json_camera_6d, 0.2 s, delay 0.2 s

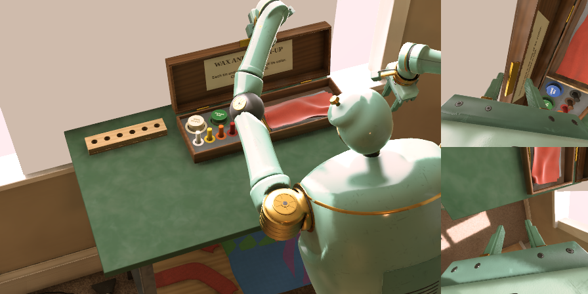R 497 -136 1946, -9 48 87, -33 -84 43, 44. L 105 -326 2030, -18 21 96, 28 95 -16, 45. Base. Camera 2272, -2 -70 -72
{"right": {"position": [0.497, -0.136, 1.946], "rotation": [-0.941, 0.250, -0.229, -0.328, -0.842, 0.429], "gripper": 0.044}, "left": {"position": [0.105, -0.326, 2.030], "rotation": [0.942, -0.244, 0.229, 0.284, 0.946, -0.158], "gripper": 0.045}, "base": [0.000, 0.000, 0.000]}

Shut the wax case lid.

{"right": {"position": [0.497, -0.136, 1.945], "rotation": [-0.941, 0.250, -0.230, -0.329, -0.842, 0.428], "gripper": 0.044}, "left": {"position": [0.106, -0.316, 2.035], "rotation": [0.942, -0.243, 0.230, 0.286, 0.942, -0.178], "gripper": 0.037}, "base": [0.000, 0.000, 0.000]}
